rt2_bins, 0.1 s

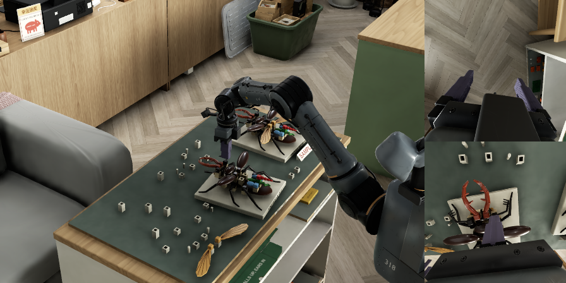R 130 -773 962, -1 1 -100, -86 -51 0, 0. L 462 -37 707, 0 0 -100, 0 -100 0, 94. Base. Camera 1135 633 2110, -47 -70 -54, -84 55 2

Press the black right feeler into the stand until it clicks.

0 128 128 128 128 128 128 255 128 128 128 128 128 128 0 128 128 128
